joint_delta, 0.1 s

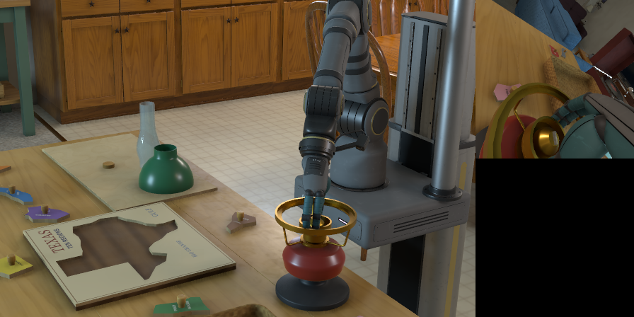R joints -15 13 29 107 -9 26 3, 410 328 145, -1 -1 -100, 71 70 -1, 51, tips 11 6 104, 18 70 105, 4 70 105. Torso joints 482. Base. Camera 1151 1360 720, -46 -82 -34, -87 49 1

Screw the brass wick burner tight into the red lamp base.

R310489356500253560957486t502518498i500487499m500492499
